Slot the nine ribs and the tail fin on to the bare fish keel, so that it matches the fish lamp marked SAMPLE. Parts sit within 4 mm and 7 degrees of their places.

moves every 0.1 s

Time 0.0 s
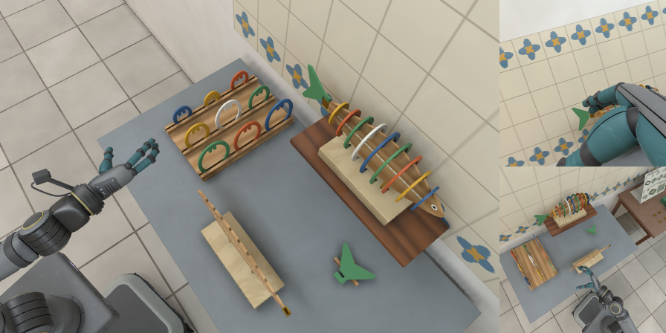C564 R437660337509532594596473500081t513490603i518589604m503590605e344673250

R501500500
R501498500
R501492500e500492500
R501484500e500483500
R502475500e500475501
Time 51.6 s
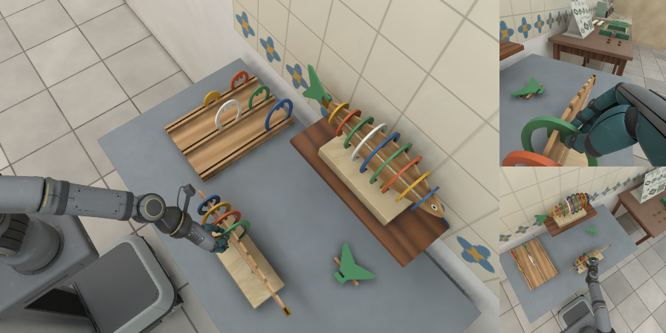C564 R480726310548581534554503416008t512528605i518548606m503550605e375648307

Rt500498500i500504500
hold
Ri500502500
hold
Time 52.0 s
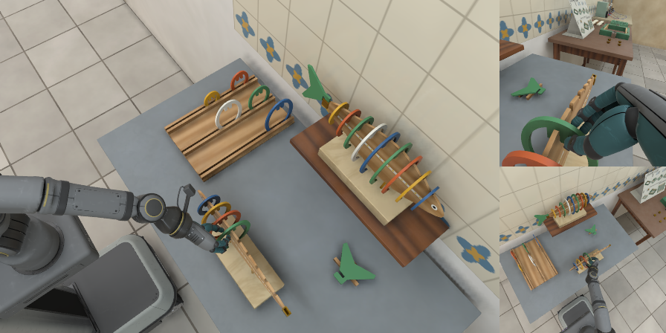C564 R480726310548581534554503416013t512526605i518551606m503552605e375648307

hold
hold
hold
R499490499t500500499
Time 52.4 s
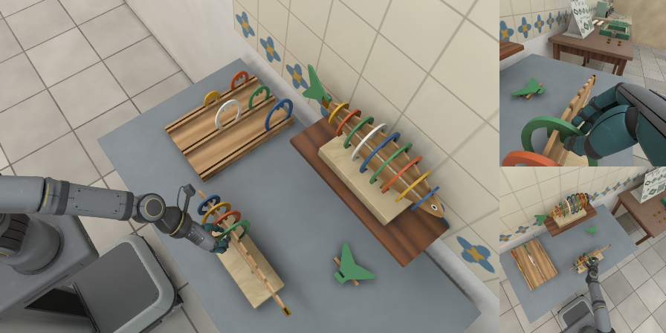C564 R480726310548581534554503416013t512526605i518552606m503552605e375648307

R498479499t500499499i500501500m500502500
R495469505t500496500i500504500m500505500
R491465514i500504500
R485472533500499500500
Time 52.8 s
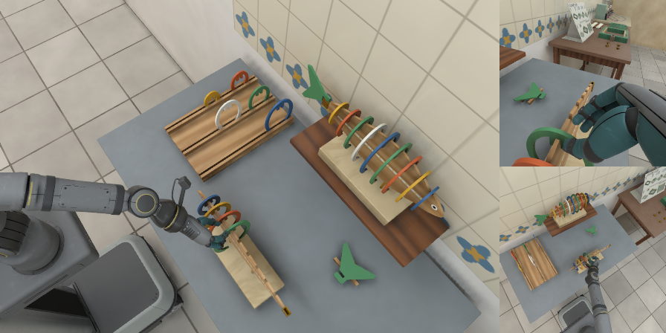C564 R478717312548580534554503416020t512523605i518556606m503556605e370646307

R479482550
R475494563
R474502568500499500500
R474508569
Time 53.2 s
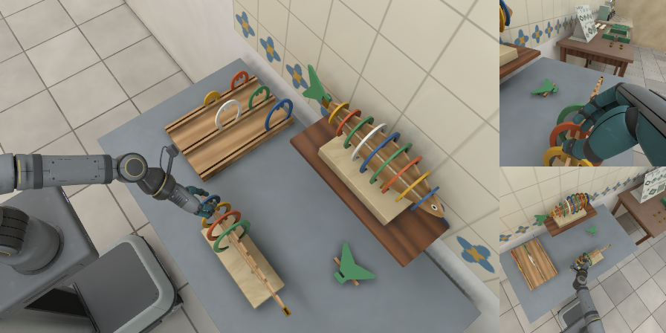C564 R470714332548580535555503417021t512523605i518556606m503557605e365644310

R474513569500499500500
R474516569
R475517569500498499500
R475518568
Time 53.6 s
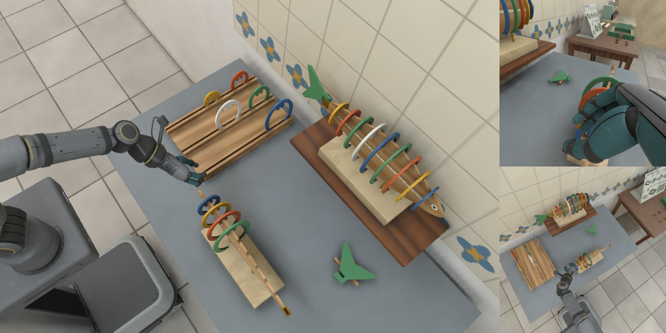C564 R461720355548580535556503417021t512523605i518556606m503557605e368645314

R475520568
R475521568500499500500e528515524
R475523567
R476524566500499499500
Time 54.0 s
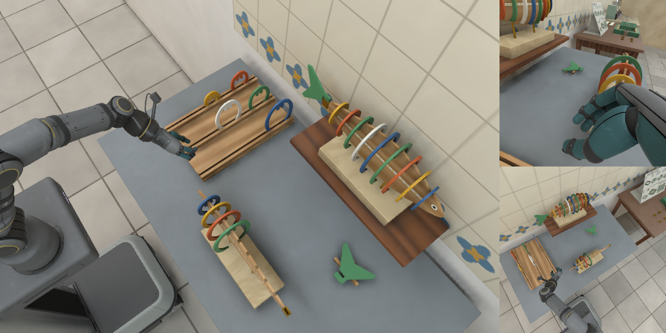C564 R453727377548580535557502418021t512523605i518556606m503557605e376650322

R476526566500499499500
R476527565500498499500
R475529565
R476531563
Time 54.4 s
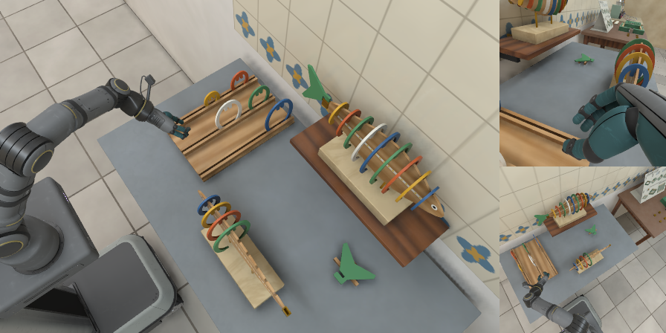C564 R445736399548580536558501419021t512523605i518556606m503557605e384659335

R476533563500499500500
R477535561500499499500
R478538559
R480541553500499499500
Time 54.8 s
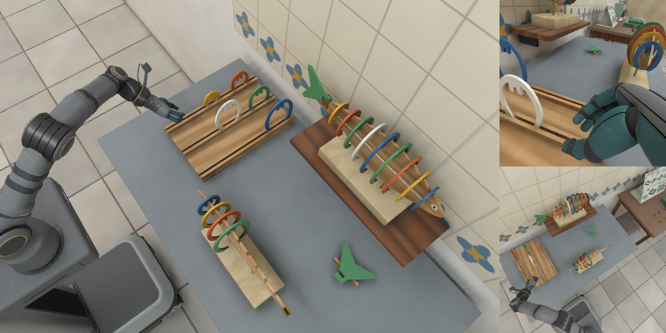C564 R438747419548580535559500419021t512523605i518556606m503557605e385674351

R483542545
R488537531
R493531519
R497519509
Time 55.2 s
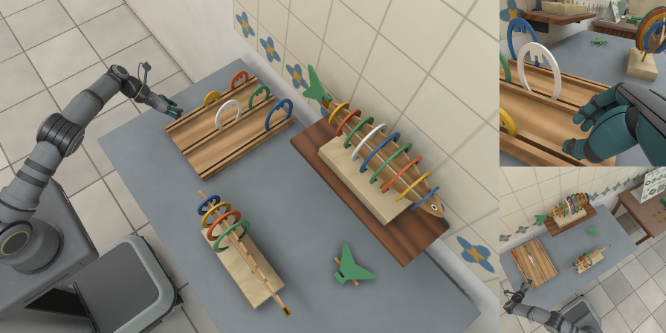C564 R434759429548580535559500419021t512523605i518556606m503557605e382690362

hold
hold
hold
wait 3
R501499498
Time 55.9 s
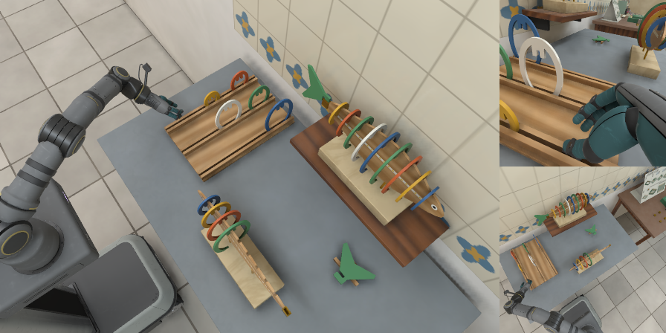C564 R434761430548580536559500419021t512523605i518556606m503557605e382692363

hold
hold
hold
hold
B504500500
